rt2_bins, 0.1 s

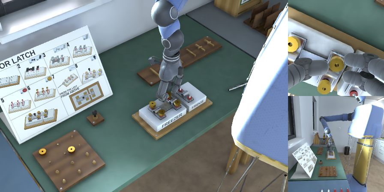R 501 -184 76, 0 0 -100, 2 -100 0, 22, tips 0 -23 158, 15 21 160, -15 22 161. Base. Camera 48 766 1111, 36 -61 -71, -86 -52 1

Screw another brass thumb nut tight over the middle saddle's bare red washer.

0 128 128 128 128 128 166 222 128 130 128 128 128 128 128 127 127 128 128 128
